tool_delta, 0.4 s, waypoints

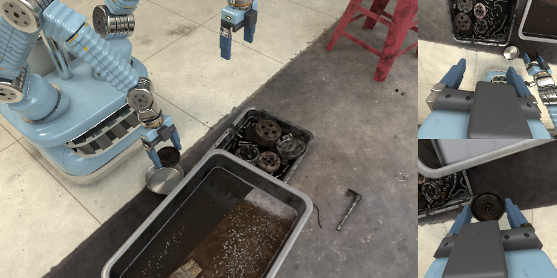R -139 803 600, 23 95 -20, -66 0 -76, 77. L 73 539 783, 0 100 0, -66 0 -76, 94. Camera 1090, -1 77 63, 100 1 0

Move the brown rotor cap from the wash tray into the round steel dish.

R392477609500499500485 L500500500500500500500
